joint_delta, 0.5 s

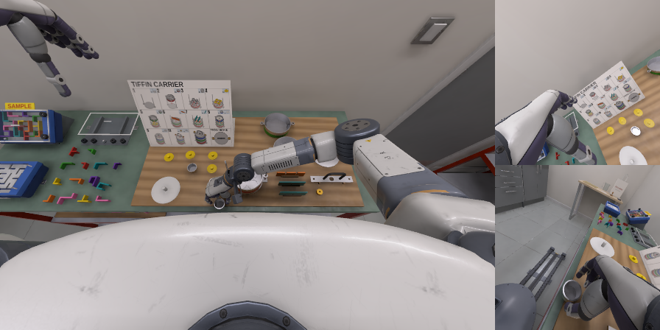R joints 62 13 -111 97 73 -31 0, 283 116 55, -25 0 -97, -1 100 0, 34, tips 15 13 125, 15 80 126, 6 43 74, -10 40 66, -21 39 60. L joints 90 81 -53 125 85 -94 43, 433 341 510, 0 0 -100, -100 -1 0, 96, tips 15 12 123, 21 -106 124, 4 -106 125, -13 -107 122, -28 -104 102. Torso joints 877. Base. Head 0 63. Camera 113 0 719, 45 0 -89, 0 -100 0

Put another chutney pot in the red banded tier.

R484495494476504512479488t500507500i500490500m500500500r500500500l500500500 B500500500
